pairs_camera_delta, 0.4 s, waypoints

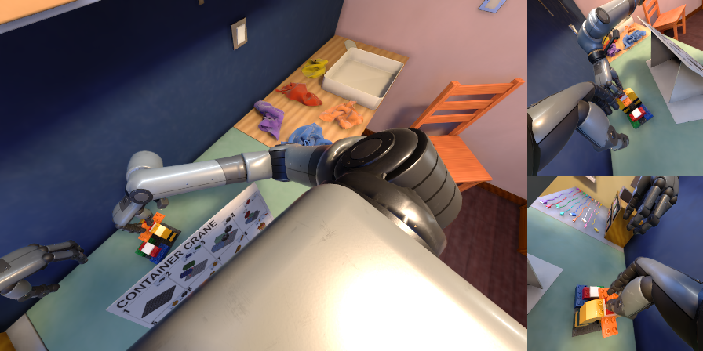R -368 155 583, -1 58 82, -82 46 -34, 6, tips 16 33 124, 24 55 126, 6 55 124, -14 43 56. L -455 222 435, 3 51 86, -44 78 -45, 50, tips 17 -13 124, 27 -80 124, 6 -80 125, -13 -40 67. Base. Camera 737, 0 -51 -86

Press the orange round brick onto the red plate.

R: position x=-1 y=-3 z=-5 rotation rx=+0.0 ry=+0.0 rz=+0.0 grip=-6 thumb thumb_x=+2 thumb_y=+12 thumb_z=-4 index index_x=-1 index_y=-9 index_z=-4 middle middle_x=+0 middle_y=-4 middle_z=-2 ring ring_x=+0 ring_y=-1 ring_z=+0 | L: position x=+0 y=-1 z=+0 rotation rx=-0.2 ry=+0.2 rz=+0.0 grip=+1 thumb thumb_x=+0 thumb_y=+0 thumb_z=-1 index index_x=+0 index_y=+0 index_z=+0 middle middle_x=+0 middle_y=+0 middle_z=+0 ring ring_x=+0 ring_y=+0 ring_z=+0 | base forward=+0 left=+0 turn_left=+0.0
